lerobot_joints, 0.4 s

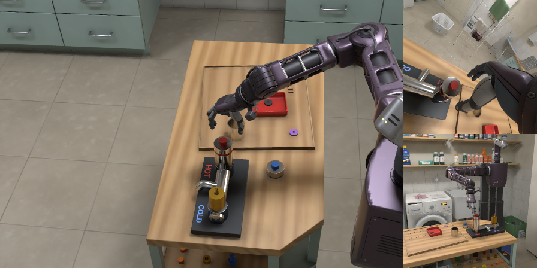R joints 93 74 -107 110 56 -50 53, 500 -320 179, 0 0 -100, 100 -5 0, 63, tips 12 2 104, 20 77 105, 5 77 105, -8 34 55, -18 33 50. Torso joints 763. Base. Camera 118 745 1319, 27 -64 -72, -94 -34 -6
{"j1.pos": 92.9, "j2.pos": 74.3, "j3.pos": -106.9, "j4.pos": 110.1, "j5.pos": 55.9, "j6.pos": -50.1, "j7.pos": 52.9, "grip.pos": 78, "thumb_x.pos": 12.3, "thumb_y.pos": 1.5, "thumb_z.pos": 104.4, "index_x.pos": 20.1, "index_y.pos": 77.3, "index_z.pos": 105.5, "middle_x.pos": 4.8, "middle_y.pos": 77.0, "middle_z.pos": 105.5, "ring_x.pos": -8.4, "ring_y.pos": 33.5, "ring_z.pos": 55.3, "little_x.pos": -17.9, "little_y.pos": 33.0, "little_z.pos": 49.7, "t1.pos": 762.7, "forward.pos": 0.0, "left.pos": 0.0, "turn_left.pos": 0.0}

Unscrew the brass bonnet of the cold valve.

{"j1.pos": 90.7, "j2.pos": 60.8, "j3.pos": -106.5, "j4.pos": 122.8, "j5.pos": 43.6, "j6.pos": -69.8, "j7.pos": 85.0, "grip.pos": 78, "thumb_x.pos": 12.3, "thumb_y.pos": 1.0, "thumb_z.pos": 104.5, "index_x.pos": 20.0, "index_y.pos": 78.1, "index_z.pos": 105.0, "middle_x.pos": 4.8, "middle_y.pos": 77.2, "middle_z.pos": 105.7, "ring_x.pos": -8.5, "ring_y.pos": 33.5, "ring_z.pos": 55.4, "little_x.pos": -17.6, "little_y.pos": 33.0, "little_z.pos": 49.6, "t1.pos": 763.0, "forward.pos": 0.0, "left.pos": -0.1, "turn_left.pos": 0.0}
